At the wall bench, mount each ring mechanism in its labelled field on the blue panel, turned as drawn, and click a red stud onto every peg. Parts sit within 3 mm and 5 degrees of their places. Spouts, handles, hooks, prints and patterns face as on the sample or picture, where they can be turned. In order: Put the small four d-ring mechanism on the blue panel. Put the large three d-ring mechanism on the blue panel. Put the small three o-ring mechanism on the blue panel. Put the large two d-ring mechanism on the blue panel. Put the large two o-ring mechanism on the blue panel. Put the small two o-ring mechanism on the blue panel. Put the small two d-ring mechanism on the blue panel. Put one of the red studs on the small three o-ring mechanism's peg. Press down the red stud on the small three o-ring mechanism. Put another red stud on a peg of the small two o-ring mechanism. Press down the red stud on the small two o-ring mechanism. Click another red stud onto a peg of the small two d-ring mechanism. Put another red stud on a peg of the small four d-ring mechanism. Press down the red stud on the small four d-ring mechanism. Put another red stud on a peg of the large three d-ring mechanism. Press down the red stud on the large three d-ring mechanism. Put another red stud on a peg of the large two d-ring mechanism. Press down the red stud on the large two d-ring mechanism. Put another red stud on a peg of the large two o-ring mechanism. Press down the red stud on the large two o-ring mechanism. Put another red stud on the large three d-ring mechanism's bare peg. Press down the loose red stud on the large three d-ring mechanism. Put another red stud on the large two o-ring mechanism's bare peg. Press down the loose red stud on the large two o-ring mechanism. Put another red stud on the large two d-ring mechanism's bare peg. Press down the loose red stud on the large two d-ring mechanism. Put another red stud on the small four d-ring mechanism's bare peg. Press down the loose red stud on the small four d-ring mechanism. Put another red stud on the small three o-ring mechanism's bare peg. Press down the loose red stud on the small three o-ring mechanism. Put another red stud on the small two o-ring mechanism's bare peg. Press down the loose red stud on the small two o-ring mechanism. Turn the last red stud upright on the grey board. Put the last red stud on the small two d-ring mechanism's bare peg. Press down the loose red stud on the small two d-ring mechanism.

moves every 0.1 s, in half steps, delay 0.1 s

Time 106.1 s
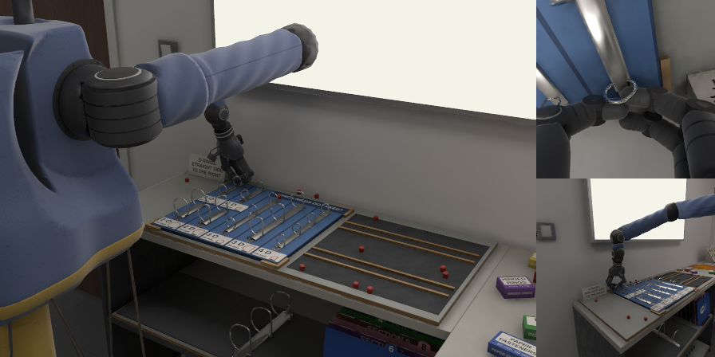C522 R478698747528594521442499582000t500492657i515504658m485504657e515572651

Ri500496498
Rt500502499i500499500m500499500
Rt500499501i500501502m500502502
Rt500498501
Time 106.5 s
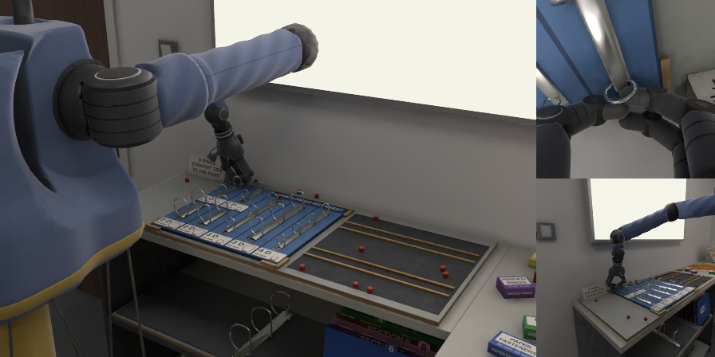C522 R478698747528594521442499582000t500492657i515504658m485503658e515572651

Rt500499500m500502501
Rt500501500m500501501
hold
hold
hold
Ri500501500
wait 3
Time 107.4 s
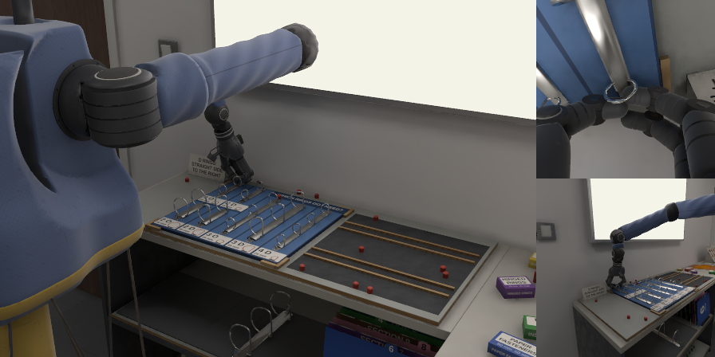C522 R478698747528594521442499582000t500491658i515506660m485506660e515572651

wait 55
R497476500
R498456499t500497500i500504500m500504500
R495448496t500490501i500511501m500511501
R491454492500504500500t500487501i500514501m500515501e494470501
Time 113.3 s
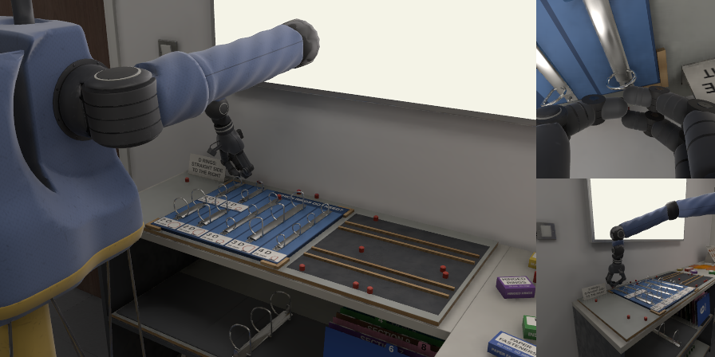C522 R479692746528594521442499582000t500490658i515508660m485508660e516570651

R483464483497526503500t500489500i500512500e472454516
R476476473496548505500e448440530
R472482467495558506500e445446530
R472486465497560507500i500501500e446448526
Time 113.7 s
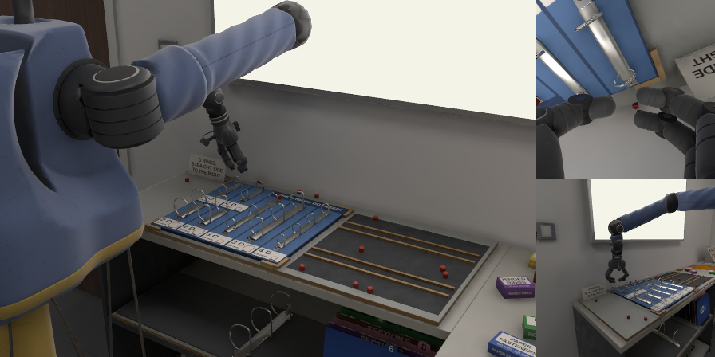C522 R475686742529595513463499593021t500477659i515521660m485521661e510559653

R475486464497560507500e459464519
R475486464497558507500e472478513
R472488465499558507500e485488506
R472488465499560507500e500502500
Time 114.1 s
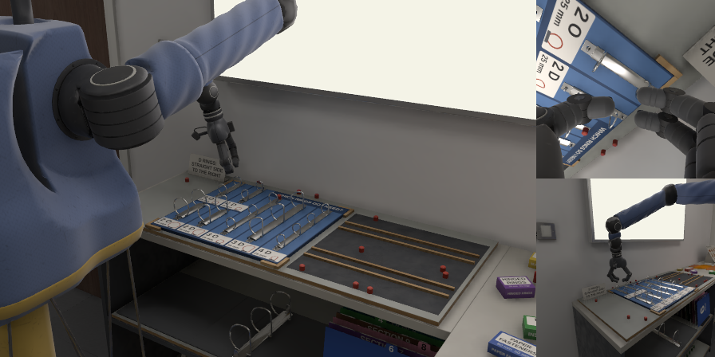C522 R469683734526596499507499600022t500476659i515522660m485521661e502549657

R473488463501560508500e517522495
R475488464502556507500e533536488
R478492470501548506500e534550489
R484494479501534506500e536572490
